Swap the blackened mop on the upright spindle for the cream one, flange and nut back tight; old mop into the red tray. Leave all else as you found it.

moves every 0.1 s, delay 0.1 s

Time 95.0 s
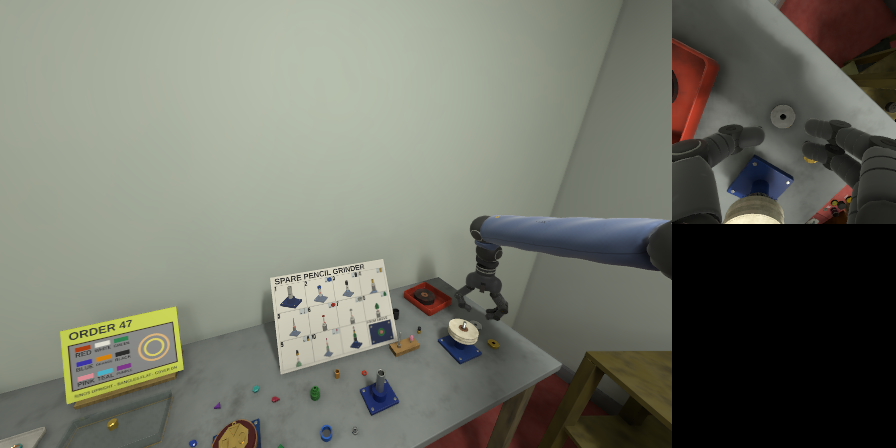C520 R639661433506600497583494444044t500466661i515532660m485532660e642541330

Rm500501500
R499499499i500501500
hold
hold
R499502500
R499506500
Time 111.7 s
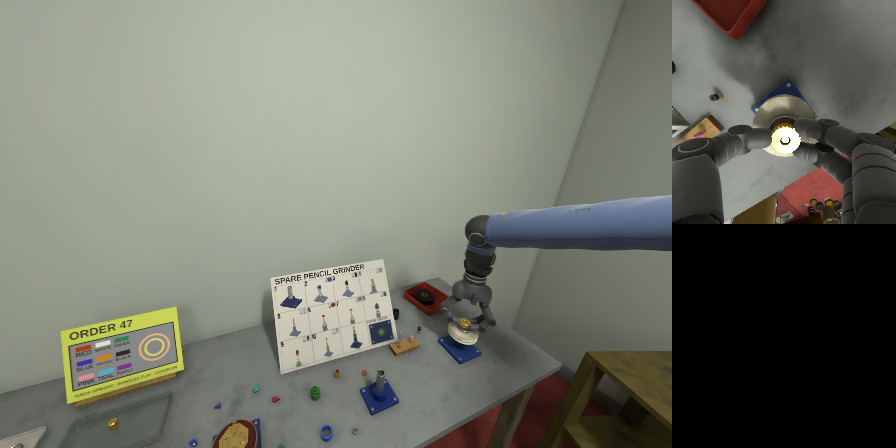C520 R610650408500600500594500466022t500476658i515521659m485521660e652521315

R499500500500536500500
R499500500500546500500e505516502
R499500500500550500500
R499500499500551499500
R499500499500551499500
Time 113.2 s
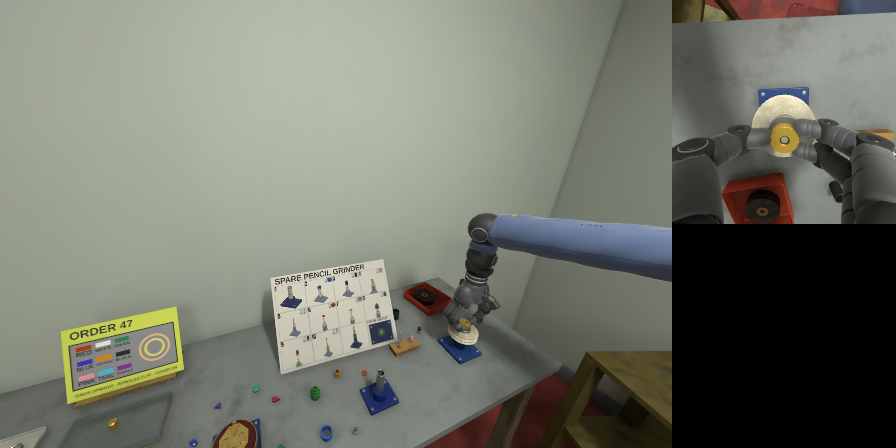C520 R611650407500600501402500480022t500475658i515520659m485520659e661541313

R498500498500548500500e502513501
R498500497500547499500
R498500497500546499500e500505501
R498500498500544500500t500512495i500492497e498496501
R497500497500544500500
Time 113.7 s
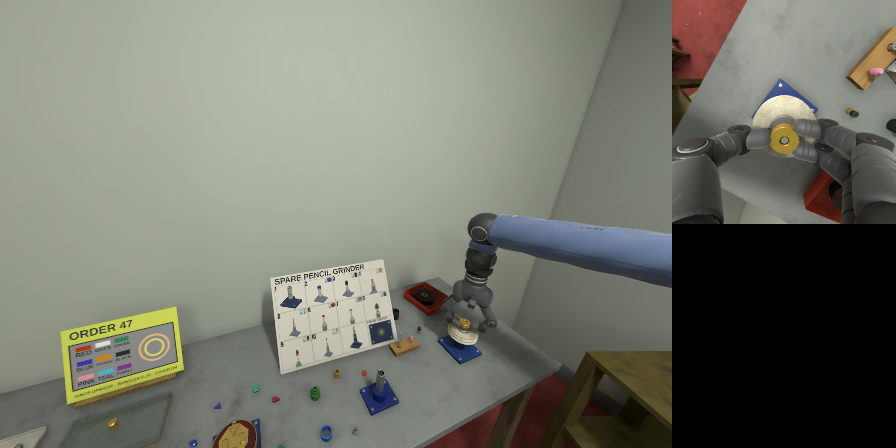C520 R611650407500600500422500562022t500475658i515520659m485520659e662545314

R497500497500545500500e501509501
R497500498500545500500
R497500498500545500500e498499502
R497500498500546499500e497495502
R496500498500548499500
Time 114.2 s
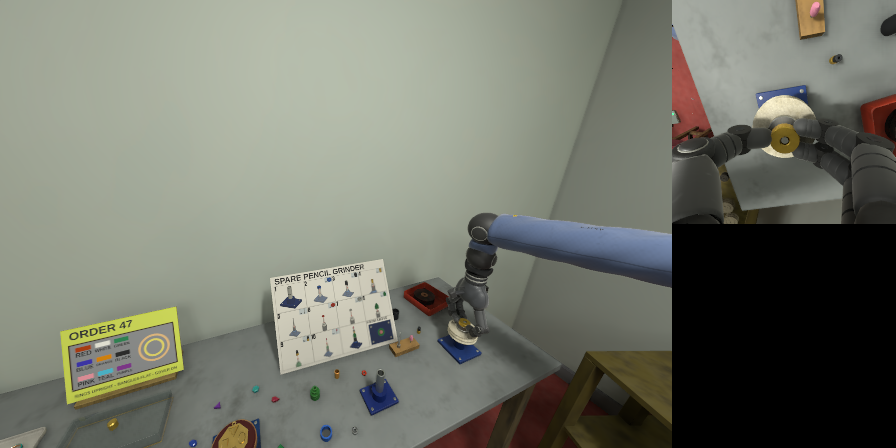C520 R610650407500600500492500600022t500476658i515520660m485520659e662545314

R497500499500544500500e499504502
R497500499500536500500e496490502
R497500499500524499500e495486502
R497500498500511499500
R497500499500503500500
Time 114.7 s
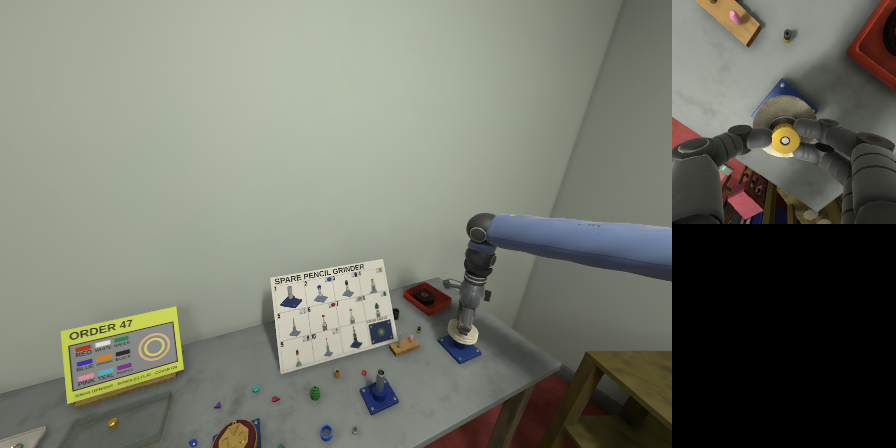C520 R610650407500600500553500585022t500476658i515520660m485521659e661541314

hold
hold
Rt500505498i500495499m500494498
Rt500499500i500499500m500499500
R497500499500494500500t500498500i500501500m500501500e497495502
R497501498500484500500t500498500i500503500m500502500
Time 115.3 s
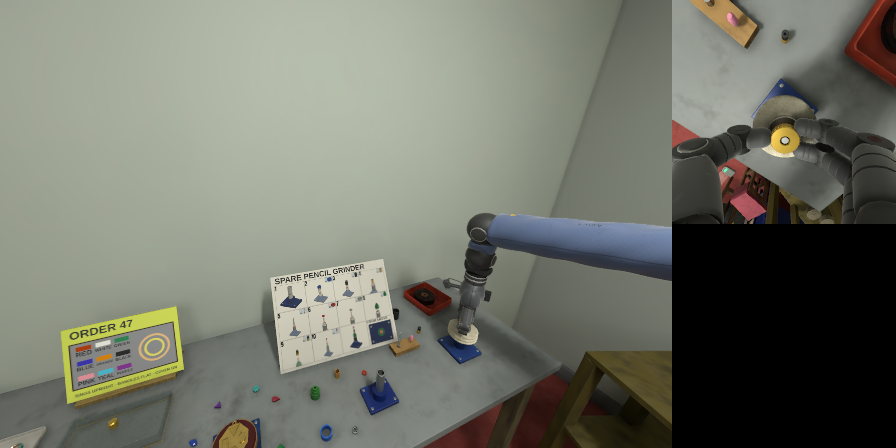C520 R610650407500600500553500585024t500475658i515521660m485522660e661541314

R497500498500471500500t500497500i500504500m500504500e495491503
R498500499500459500500t500495500i500506500m500506500
R498498500500452500500t500497500i500506500m500506500e494489503
R499498499500450499500i500504500
R500497499500450499500i500501500m500501500e494487502
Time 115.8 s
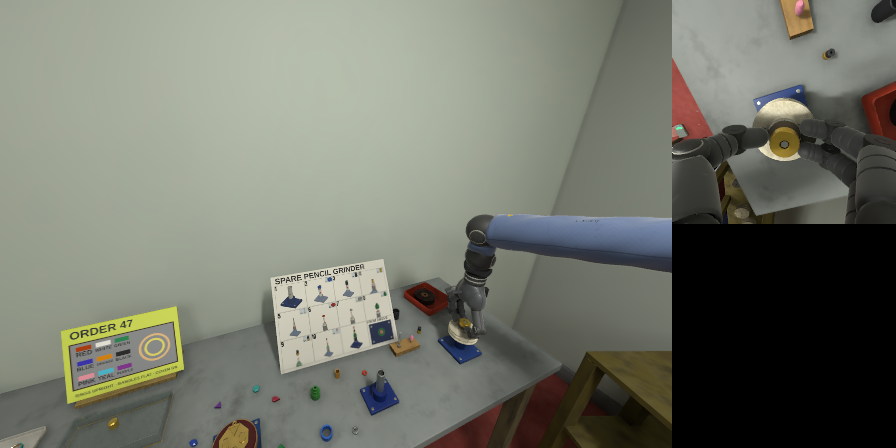C520 R610651407500600500488500599036t500470658i515528660m485529660e659535314

R500499499500450500500
R499498500500451500500e494488502
R499498499500450500500
R499498499500450500500e492487503
R499498499500450500500
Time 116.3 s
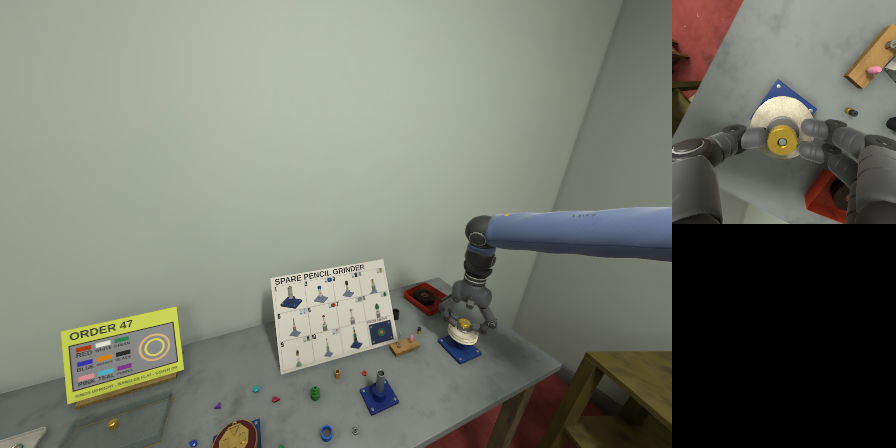C520 R610651407500600500413500549036t500470658i515529660m485529660e656527315

R499498500500450500500
R499498500500451500500e490487504
R499498500500451500500
R499498499500450500500
R499498499500450500500e489486503
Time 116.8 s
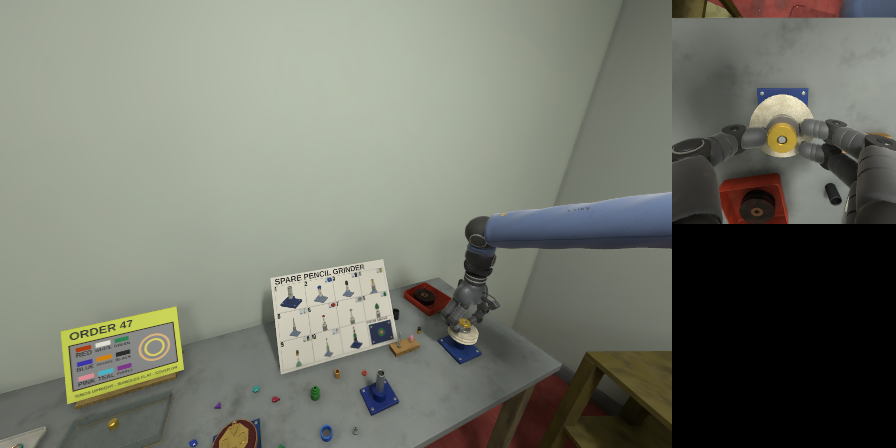C520 R610651407500600500409500459036t500470658i515528660m485529660e651519315

R499498499500449500500
R498497500500449500500e486484504
R499498499500448500500
R499498499500448500500
R500498499501448500500e484485505
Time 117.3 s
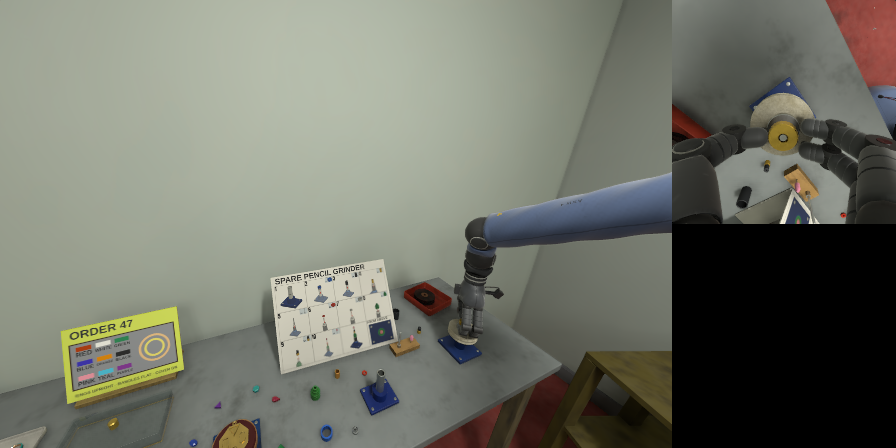C520 R610651407500600500481500402036t500470658i515528660m485529660e645509316

R499498499501448500500
R499498499500449500500
R499498500500451500500
R499498500500452500500e491496504
R500498500500453500500e499502502
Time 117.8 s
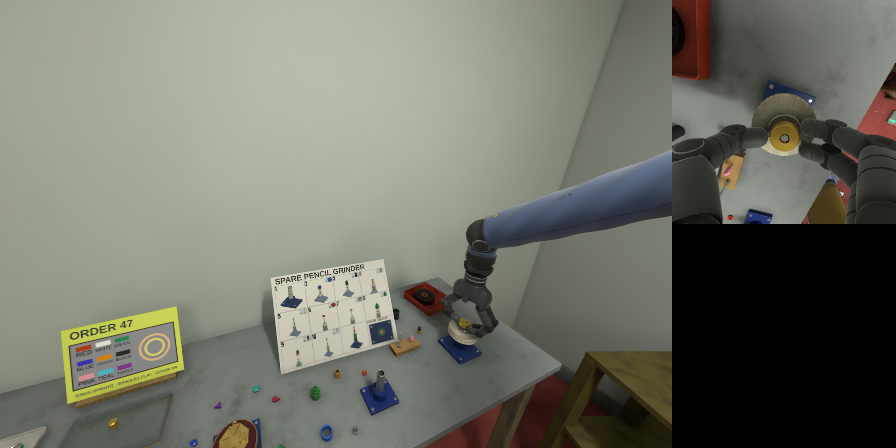C520 R610650407500600500569500428036t500470658i515528660m485529660e636500318

R500498499500452500500e501504502
R499498499500452500500e501503502
R498498499500456500500t500505500i500495500m500496500e502505502
R498499500500464500500e507511501
R499499500500474500500t500505500i500495500m500496500e511514500
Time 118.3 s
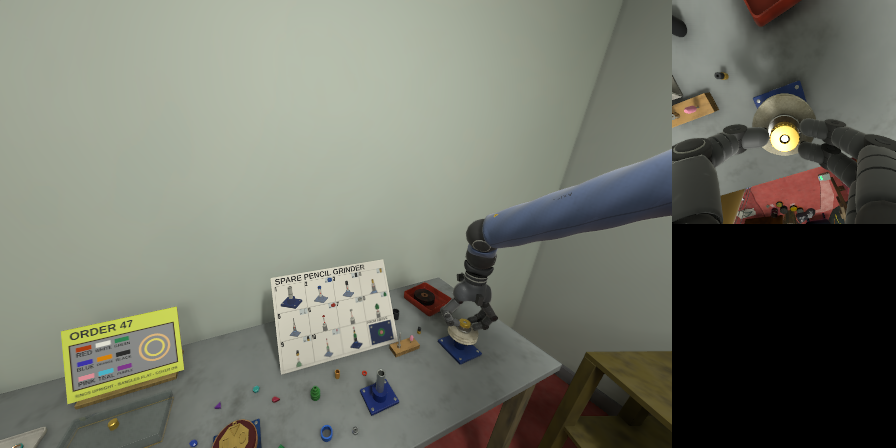C520 R610650407500600500600500504032t500472658i515526660m485527660e636500318

R500499499500486500500i500495500m500496500
Rt500497500i500495500m500496500
Ri500495500m500496501
Ri500501500m500496501
R498499499500504500500m500495500e505509501
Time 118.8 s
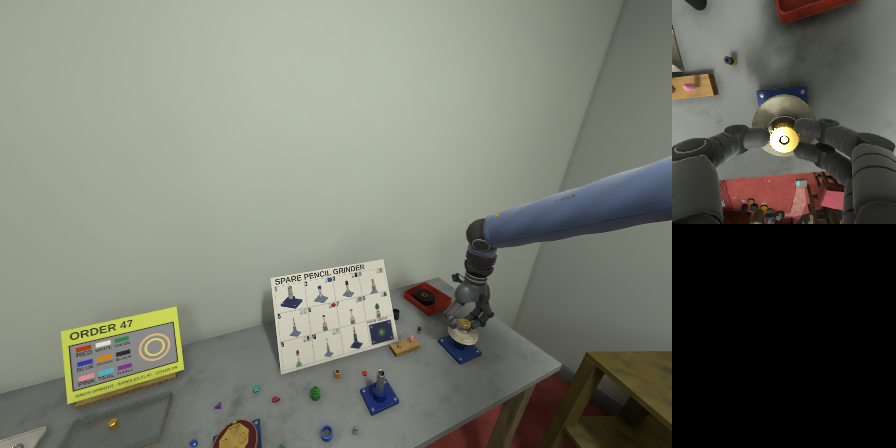C520 R611650407500600500597500522027t500472658i515521661m485522660e638502317

R498499499500513500500t500504499i500497499m500498499e511515500
R498499499500525500500t500509497i500492497m500495497
R499499499500539500500t500513495i500489495m500491495
R498498499500549499500t500512495i500490495m500491495
R498498499500552499500t500512495i500489496m500490496
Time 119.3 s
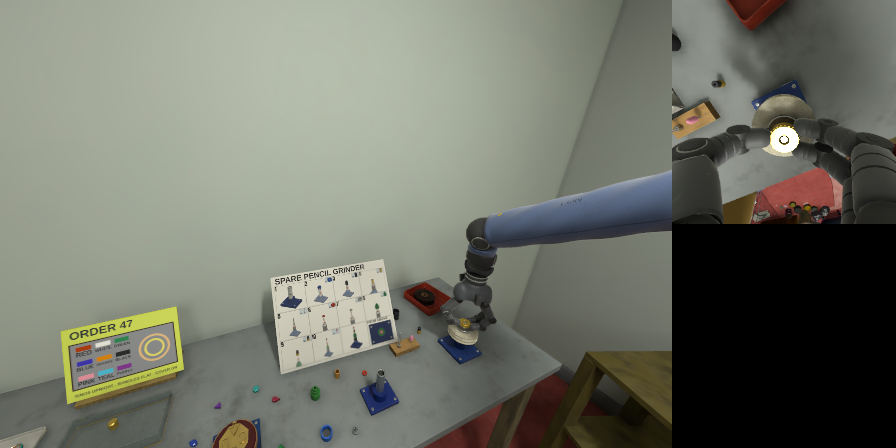C520 R611651407500600500597500477023t500475658i515520660m485520660e644508316

R498498499500552500500
R498498499500551500500e511519500
R499499499500550499500i500489495
R498499499500550499500
R498499499500550500500e509519500
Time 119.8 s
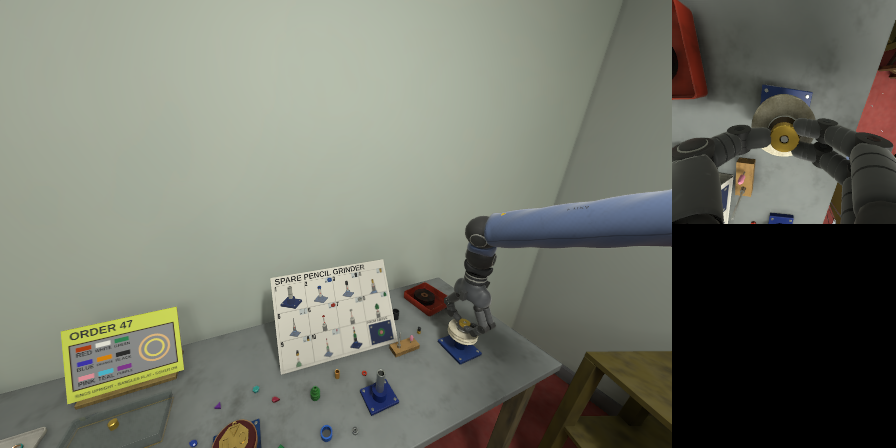C520 R611651407500600500537500407022t500475658i515520660m485520660e650518315

R498499498500549500500
R498499499500550500500
R498499499500550499500e507518500
R498499498500550499500
R498499499500549500500
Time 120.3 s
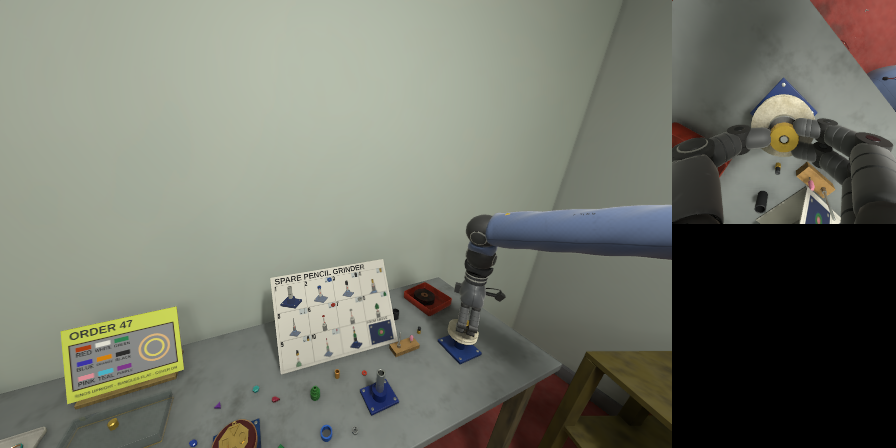C520 R611650407500600500447500415022t500475658i515519660m485519660e655526314

R498499499500549500500e505516501
R498499499500550500500
R498499499500550499500
R498499499500550499500e503515501
R498499499500550500500
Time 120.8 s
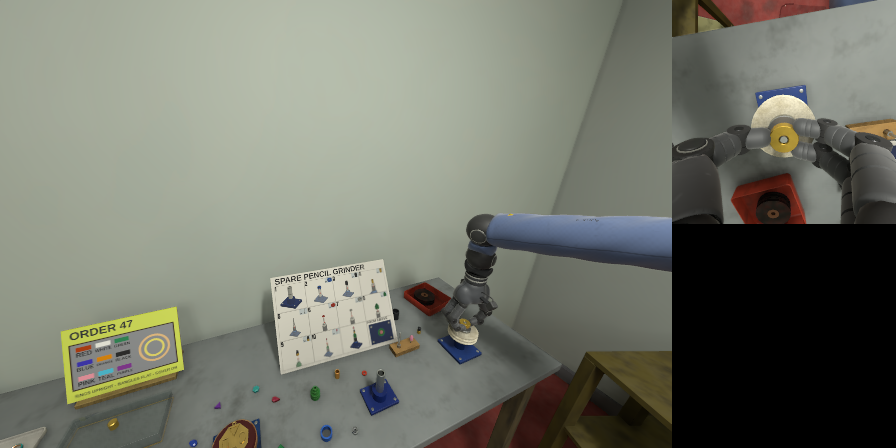C520 R611651407500600500400500492022t500475658i515519660m485519660e659534314

R498499499500550500500e503514501
R498499499500550500500
R498499499500549499500
R498499499500549499500e502513501
R497499499500549500500
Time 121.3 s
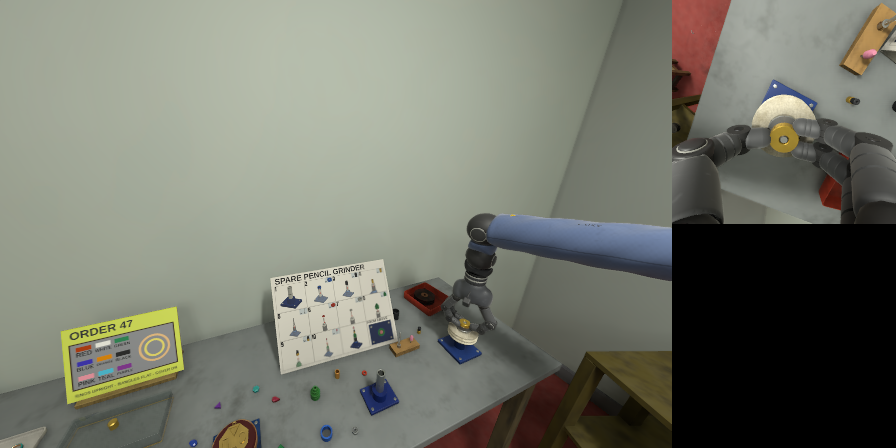C520 R611651407500600500434500575022t500475658i515519660m485519660e660541314

R497499499500549500500
R498499499500548500500e502511500
R498499499500548499500
R498499499500547499500t500510495i500492496m500493497
R498499499501539500500t500504498i500497499m500497499e499499501
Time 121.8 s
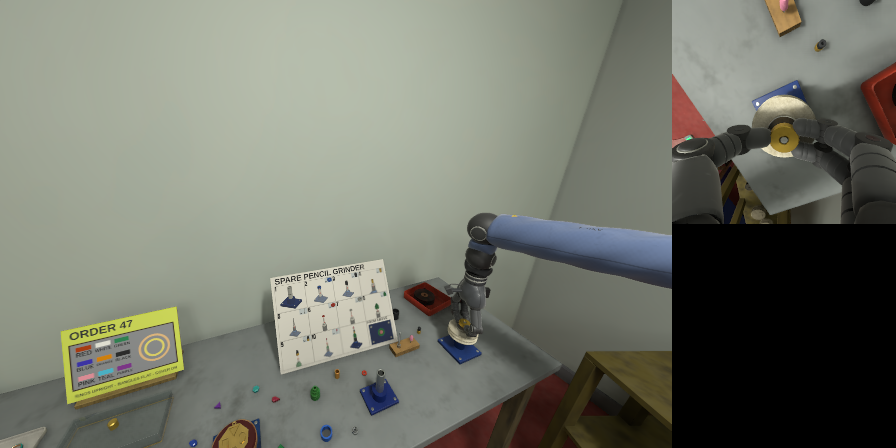C520 R611651407500600500519500598022t500475658i515519660m485520660e662546314

R498499499501530500500t500499500i500501500m500501500e497484500
R498499499500517499500t500498500i500502500m500502500
R498499499t500497500i500502500m500503500
Rt500496500i500503499m500503499
Rt500495500i500508500m500507500
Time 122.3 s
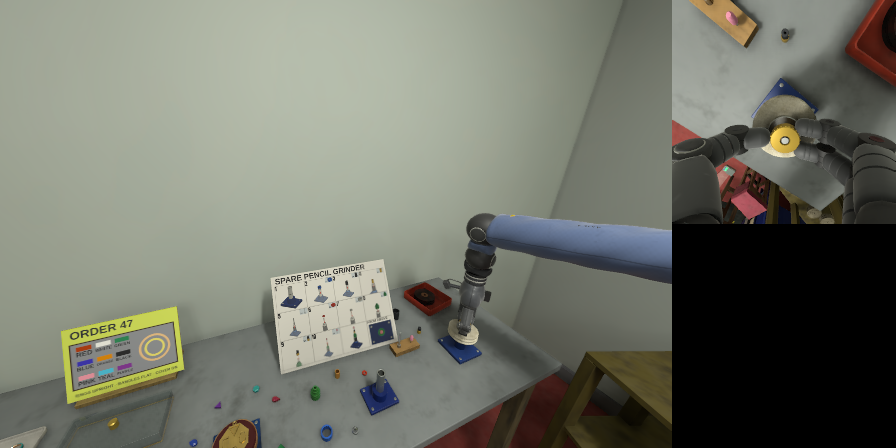C520 R611651407500600500554500584028t500472658i515522660m485523660e661543314

Rt500498500m500507500
Ri500504500m500504500
hold
R499498500500492500500m500499500e497492501
R499498500500482500500
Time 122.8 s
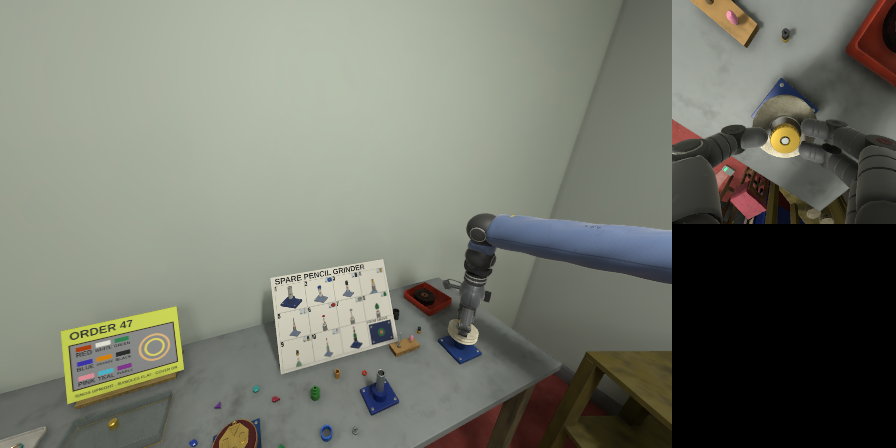C520 R610651407500600500552500585037t500469658i515529660m485529660e661543314

R498497499500469500500e497488500
R498499498500457500500
R499498500500452500500
R499499500500450500500e496490501
R499498500500450501500
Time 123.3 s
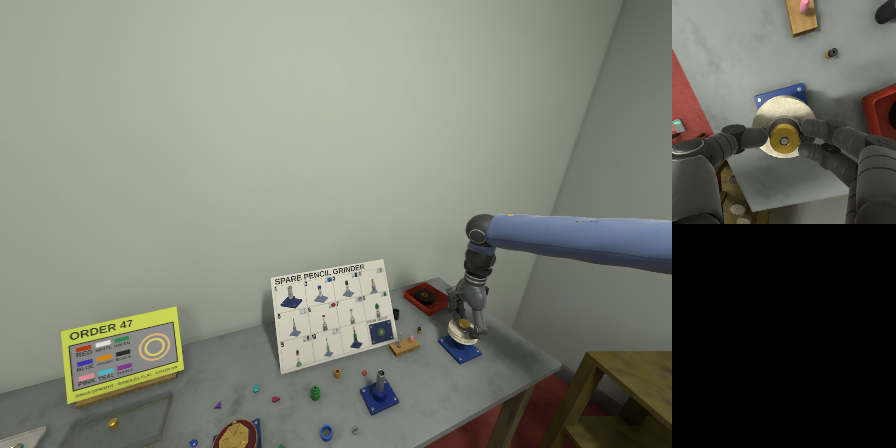C520 R610651407501600500484500599037t500470658i515529660m485528660e659536314

R500498499500450500500e494487502
R499498499500450500500
R498498499500450500500
R499498499500451500500e493489503
R499499499500451500500
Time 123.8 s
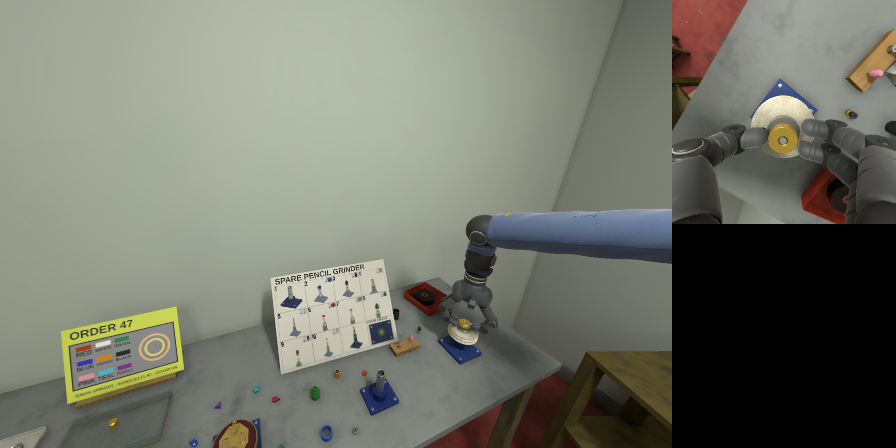C520 R610651407500600500407500537037t500470658i515529660m485528660e656527314

R499497499500451500500e492487503
R499498499500450500500
R499498500500450500500e490486503
R499499499500450500500
R499498499500450500500
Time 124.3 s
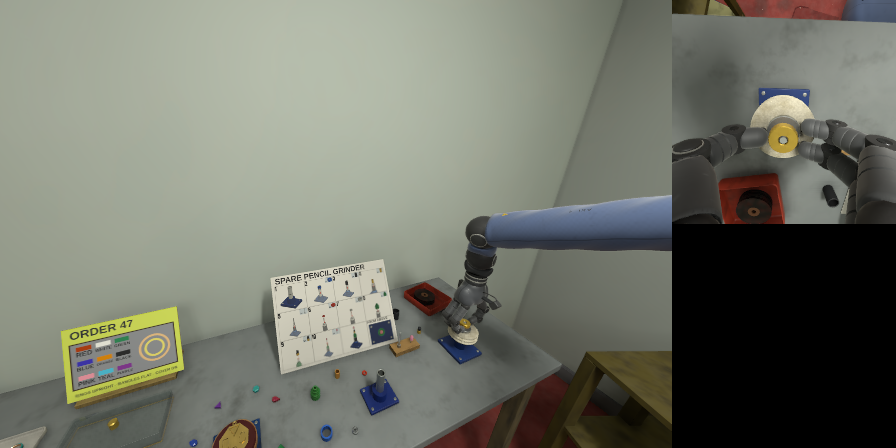C520 R610651407500600500410500456037t500470658i515529660m485528660e652520315

R499498500500450500500e489485503
R499498500500450500500
R498497499500449500500
R499498499500449500500e487485503
R499498499501448500500
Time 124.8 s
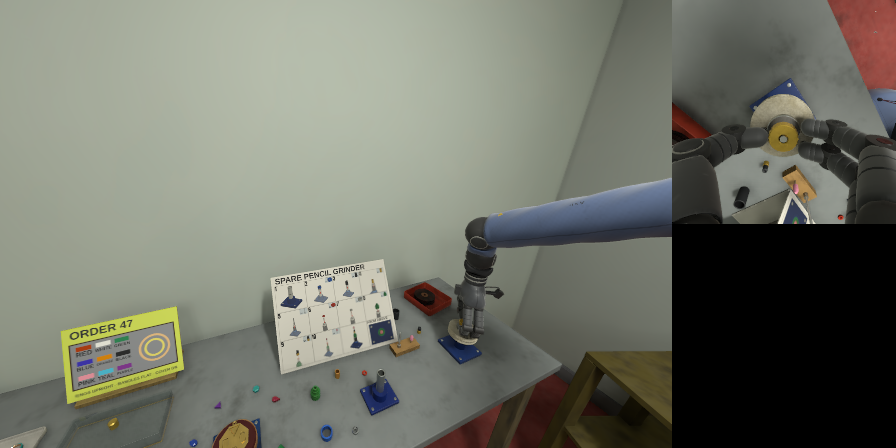C520 R611651407500600500483500401037t500470658i515529660m485528660e646512316

R499498499501448500500
R499498499500448500500e483485505
R499498500500448500500
R499498500500449500500
R499498499500452500500e493497504
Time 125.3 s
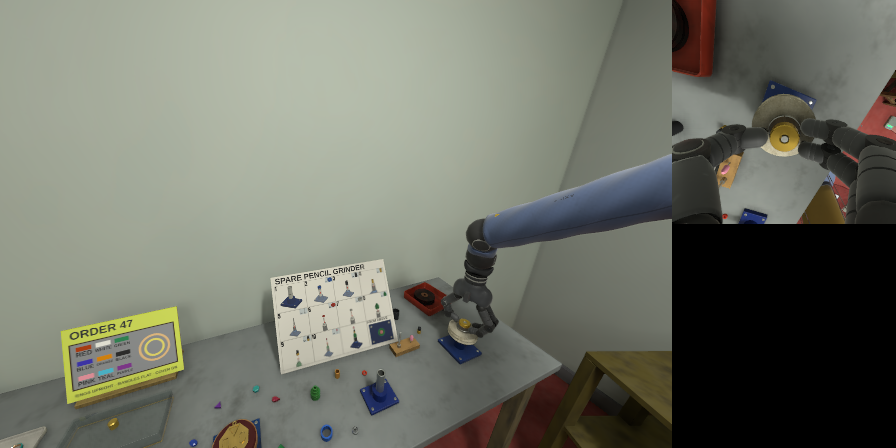C520 R611651407500600500573500431037t500470658i515529660m485528660e638501317

R499498499500453500500e500503502
R499499499500453500500e501505502
R499499499500457500500t500505500i500495500m500495500e503507502
R499498500500466500500e510512500
R499498500500478500500i500495500m500495500e511513500
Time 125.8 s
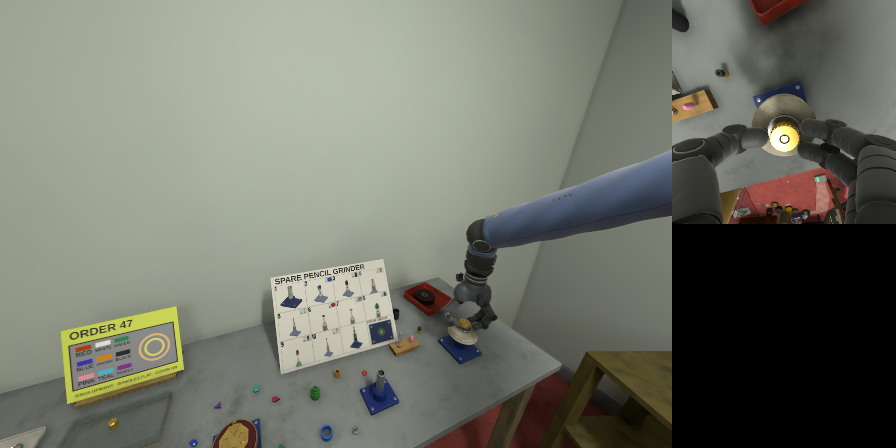C520 R611650407500600500600500508032t500472658i515527660m485526660e636500318

R499499499500490500500t500499501i500495500m500495500
Rt500498500i500495500m500495500
Ri500495500m500499500
Rt500502499i500499499m500499499
R498499499500506500500t500507497i500496497m500495497e507511501
R498499499500517500500t500512495i500492496m500491496
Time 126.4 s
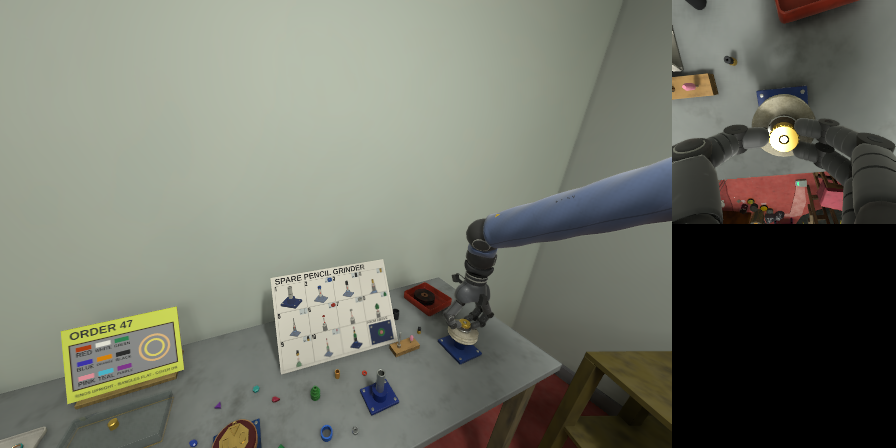C520 R611651407500600500598500522027t500472658i515521660m485522660e640504317

R499499499500530500500t500511495i500491496m500491496
R499498499500543500500t500511495i500490496m500490496
R499498499500550500500
R499498499500552499500
R498498498500552499500
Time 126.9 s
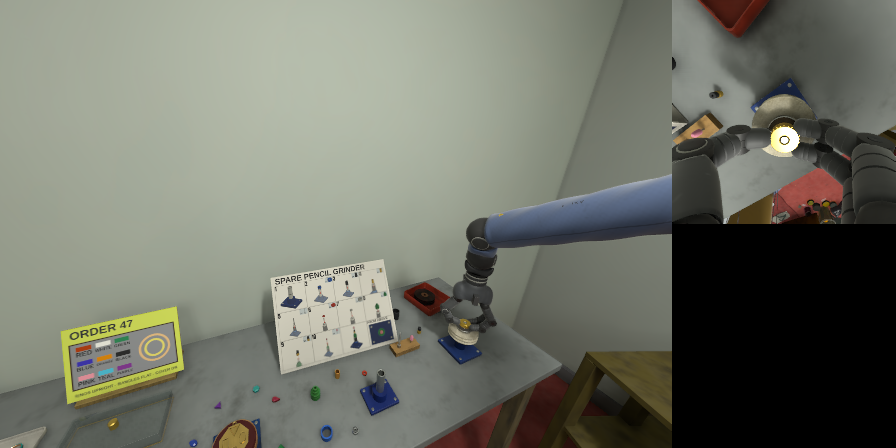C520 R611651407499600500593500462023t500475658i515520659m485520659e646511316

R498498499500551500500e511520500
R498498499500550500500
R498498498500550499500
R498499498500550499500e508518500
R498498498500550500500
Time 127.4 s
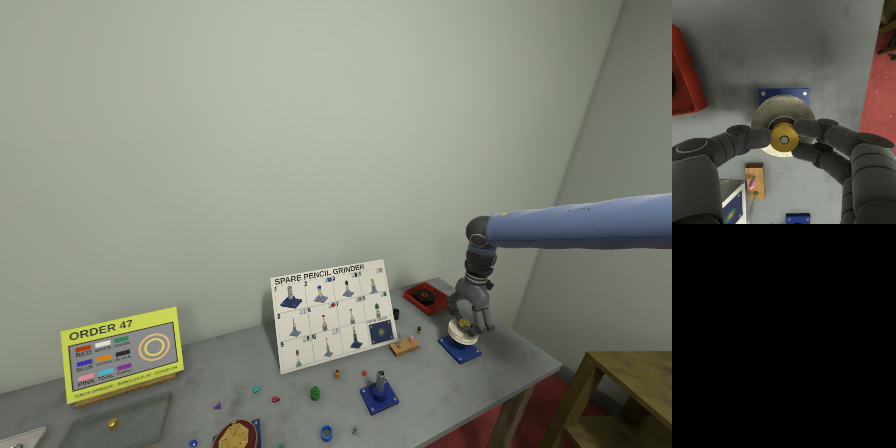C520 R611651407500600500523500403023t500475658i515520659m485520659e652520315

R498498499500550500500
R498499499500550500500e506517501
R498498499500550499500
R497498499500550499500
R497499499500550500500
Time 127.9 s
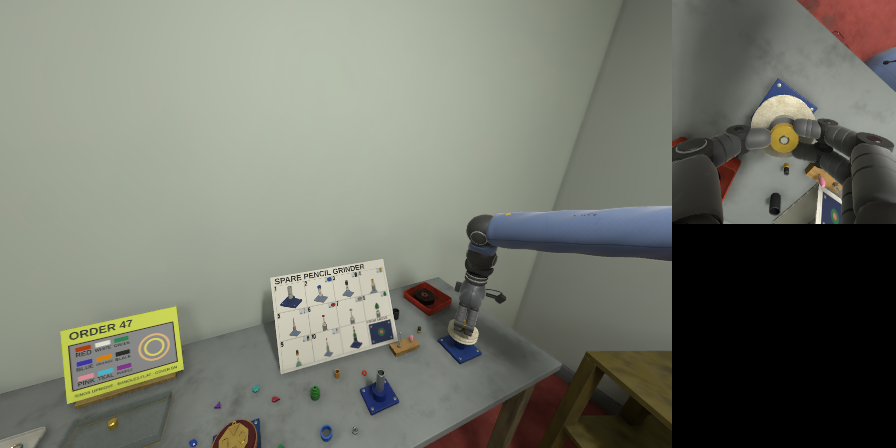C520 R611650407500600500435500424023t500475658i515519659m485520659e656528314

R498499499500550500500e505515500
R498498499500549500500
R498499499500550499500
R498499499500550499500e503514501
R498499499500550500500
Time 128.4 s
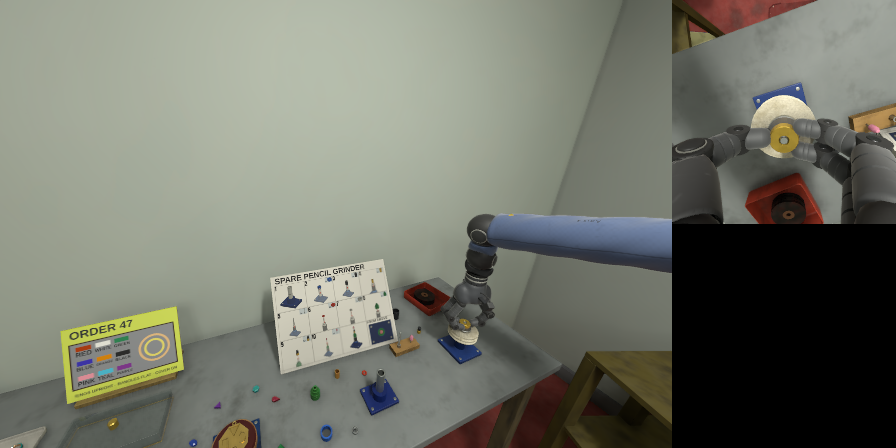C520 R611651407500600500401500517023t500475658i515519659m485520659e660537314

R498499499500549500500
R498498499500550500500e502513501
R498499499500550500500
R498499499500549499500
R498498499500548499500
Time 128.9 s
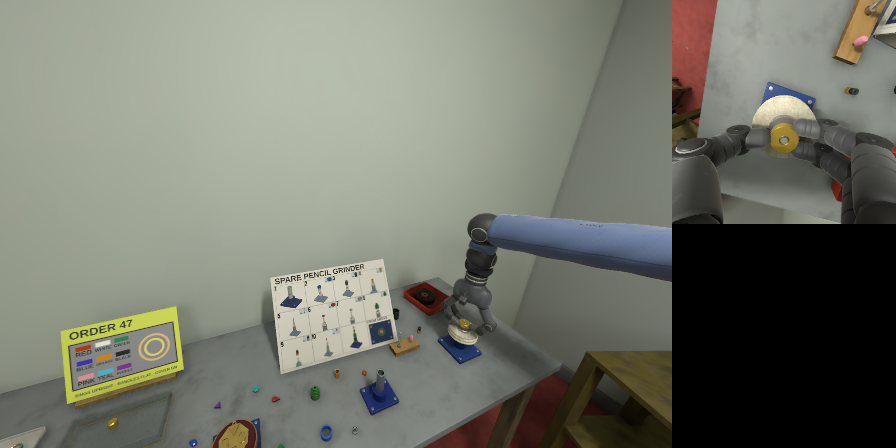C520 R611651407500600500446500584022t500475658i515519659m485520659e661542314

R498499499500548500500e501510501
R498499499500548500500
R498498499500545500500t500508497i500494498m500494498e500506501
R498498499500537500500t500502500i500498500m500498500e498495501
R498499499500527499500t500499500i500501500m500501500e496488502
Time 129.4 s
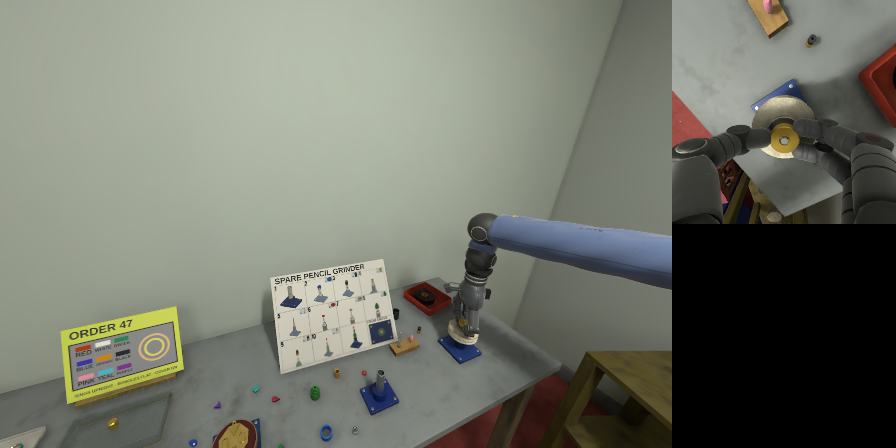C520 R610650407500600500531500595023t500475658i515520659m485520659e662546314

R498499499500514499500t500497500i500502500m500502500
Rt500496499i500503499m500503499
Rt500495499i500506499m500506499
Rt500498500i500507500m500506500
Rm500506501
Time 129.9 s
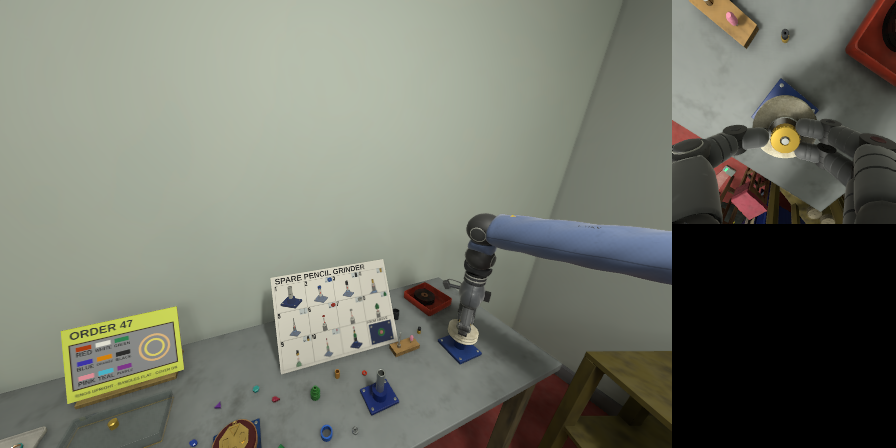C520 R610651407500600500554500584031t500470657i515524659m485524659e661543314

R499498499500496500500t500501501m500502501e499495500
R499498499500487500500i500501501e497490501
R499497500501475500500t500500501
R499498500500462500500e496490501
R499499499500454500500
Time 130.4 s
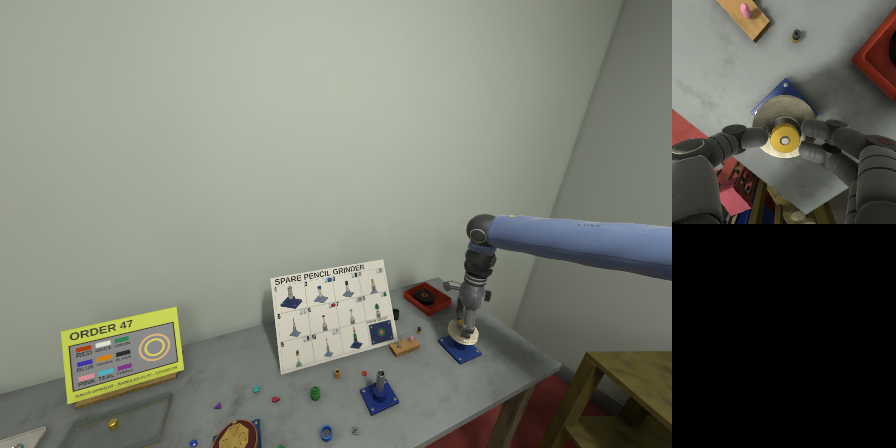C520 R610651407500600500536500593037t500470658i515529660m485529660e660540314

R498498500500451500500e495489502
R499498499500450500500
R499498499500450500500e495489502
R499498499500451500500
R499498499500450500500e493488503
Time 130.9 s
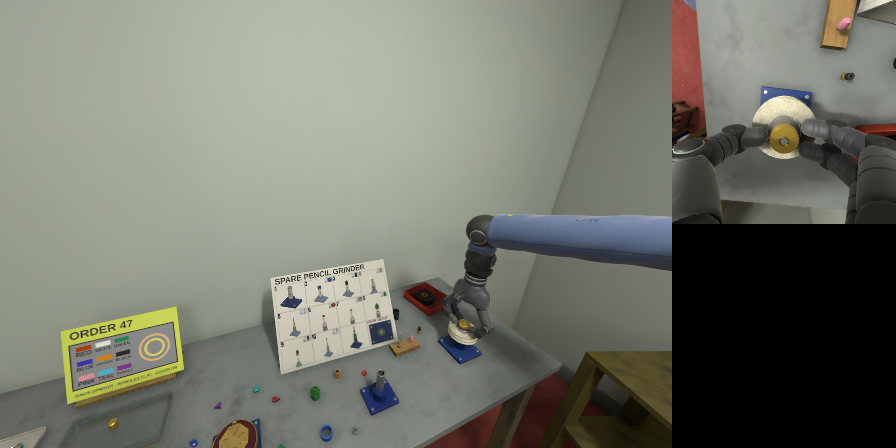C520 R610651407500600500449500586037t500470659i515529660m485529660e658533314

R499498500500450500500
R499498500500450500500e492487503
R499498499500450500500
R499498499500450500500
R499498499500450500500e491487503
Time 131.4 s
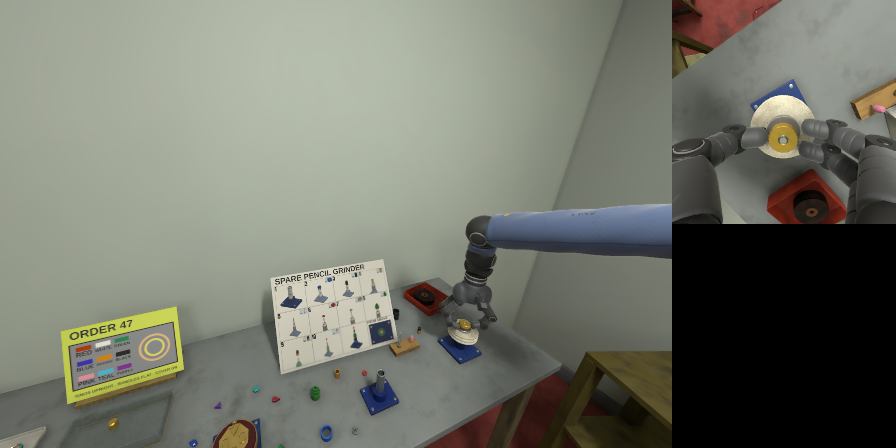C520 R610651407500600500401500510037t500470659i515529660m485529660e655525315

R499498500500450500500
R498498500500450500500
R499498499500450500500e490486503
R499498499501450500500
R499498499501450500500e488485503
